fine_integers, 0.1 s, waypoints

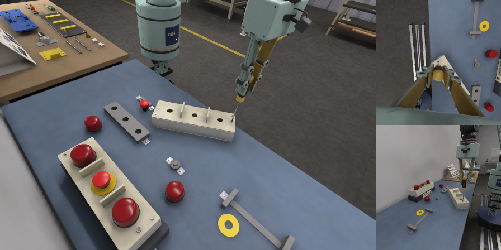R 897 -392 236, 0 0 -100, -16 -99 1, 30. Base. Camera 1085 -895 569, -43 53 -74, 72 69 8
89739,-39220,23621,31267,-2516,-56,3049,0,0,0

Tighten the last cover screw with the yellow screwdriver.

89637,-39091,24019,31339,1260,-36,2046,21,-66,8
